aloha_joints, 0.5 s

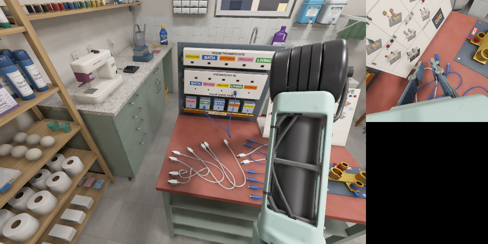R joints -4 37 -33 99 18 16 10, 620 -290 108, 42 -39 -82, -69 -72 -1, 23. Torso joints 371. Base. Camera 4 149 637, 76 13 -64, 17 -99 0
[-0.062, 0.651, -0.574, 1.734, 0.316, 0.281, 0.176, 0.16, 0.371, 0.000, 0.000, 0.000]

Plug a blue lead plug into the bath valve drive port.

[0.108, 0.715, -0.455, 1.727, 0.335, 0.185, 0.088, 0.17, 0.371, 0.000, 0.000, 0.000]
